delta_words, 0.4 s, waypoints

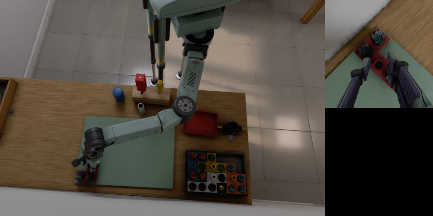R -317 1002 95, -33 90 -27, -65 0 76, 34. Base. Camera 1085, 1 94 34, 100 -1 0

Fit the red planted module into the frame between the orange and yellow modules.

R right 0 ccw 1 close 34 B500500500
